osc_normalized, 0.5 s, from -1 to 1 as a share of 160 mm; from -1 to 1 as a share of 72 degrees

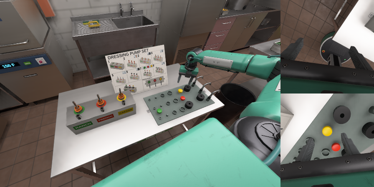R 511 -591 102, 1 0 -100, -69 -72 -1, 65. L 449 391 276, 0 0 -100, 26 -97 0, 110. Base. Head -27 48. Camera 124 -36 650, 59 -30 -75, -46 -89 0

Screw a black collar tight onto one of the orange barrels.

[-0.044, -0.342, -0.209, -0.003, 0.001, 0.113, -0.18, 0.001, -0.002, 0.000, 0.000, 0.000, 0.000, -1.00, 0.000, 0.000, 0.000, 0.000, 0.000]
